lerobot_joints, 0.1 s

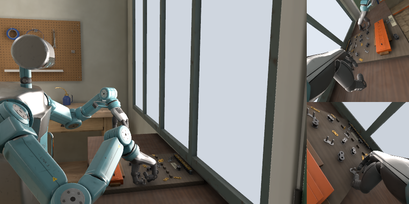R joints 49 37 -43 123 33 -87 39, 507 -151 17, 3 1 -100, 96 28 3, 6, tips 18 32 106, 18 63 107, 6 43 74. L joints 49 52 -19 119 81 -88 -10, 466 240 102, 0 0 -100, -57 82 0, 15, tips 17 -25 106, 17 -68 108, 6 -43 74. Torso joints 234. Base. Camera 310 -1067 445, 24 96 -13, 97 -24 1
{"right_j1.pos": 49.1, "right_j2.pos": 37.4, "right_j3.pos": -42.9, "right_j4.pos": 123.1, "right_j5.pos": 32.7, "right_j6.pos": -87.3, "right_j7.pos": 39.5, "right_grip.pos": 7, "right_thumb_x.pos": 17.6, "right_thumb_y.pos": 31.7, "right_thumb_z.pos": 106.3, "right_index_x.pos": 17.8, "right_index_y.pos": 62.8, "right_index_z.pos": 107.5, "right_middle_x.pos": 6.3, "right_middle_y.pos": 43.4, "right_middle_z.pos": 74.0, "left_j1.pos": 49.0, "left_j2.pos": 52.3, "left_j3.pos": -19.3, "left_j4.pos": 119.3, "left_j5.pos": 80.6, "left_j6.pos": -88.0, "left_j7.pos": -10.0, "left_grip.pos": 16, "left_thumb_x.pos": 17.2, "left_thumb_y.pos": -25.5, "left_thumb_z.pos": 106.1, "left_index_x.pos": 17.2, "left_index_y.pos": -67.9, "left_index_z.pos": 107.6, "left_middle_x.pos": 6.2, "left_middle_y.pos": -43.4, "left_middle_z.pos": 74.2, "t1.pos": 234.3, "forward.pos": 0.0, "left.pos": 0.0, "turn_left.pos": 0.0}

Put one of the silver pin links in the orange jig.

{"right_j1.pos": 49.0, "right_j2.pos": 37.3, "right_j3.pos": -43.0, "right_j4.pos": 123.1, "right_j5.pos": 32.6, "right_j6.pos": -87.3, "right_j7.pos": 39.5, "right_grip.pos": 4, "right_thumb_x.pos": 17.6, "right_thumb_y.pos": 34.7, "right_thumb_z.pos": 106.3, "right_index_x.pos": 17.8, "right_index_y.pos": 60.8, "right_index_z.pos": 107.5, "right_middle_x.pos": 6.3, "right_middle_y.pos": 43.5, "right_middle_z.pos": 74.1, "left_j1.pos": 49.0, "left_j2.pos": 52.4, "left_j3.pos": -19.3, "left_j4.pos": 119.3, "left_j5.pos": 80.6, "left_j6.pos": -87.9, "left_j7.pos": -10.0, "left_grip.pos": 16, "left_thumb_x.pos": 17.2, "left_thumb_y.pos": -25.4, "left_thumb_z.pos": 106.1, "left_index_x.pos": 17.1, "left_index_y.pos": -68.1, "left_index_z.pos": 107.6, "left_middle_x.pos": 6.2, "left_middle_y.pos": -43.5, "left_middle_z.pos": 75.2, "t1.pos": 234.3, "forward.pos": 0.0, "left.pos": 0.1, "turn_left.pos": 0.0}
